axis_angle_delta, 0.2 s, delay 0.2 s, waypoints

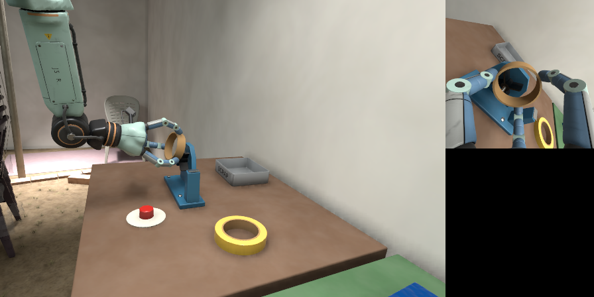R 466 263 141, 97 10 -24, 17 -94 30, 76, tips 0 -49 147, 37 22 146, -41 20 146. Base. Camera 255 -418 327, 47 85 -25, 88 -46 8

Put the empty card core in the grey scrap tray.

position: 4.0 -3.5 3.9; rotation: 0.51 0.82 0.25 16.7; gripper: 6.1; thumb: 0.0 1.4 -0.2; index: -1.4 -0.8 -0.3; middle: 1.7 -0.7 -0.3
base: 0.0 0.0 0.0
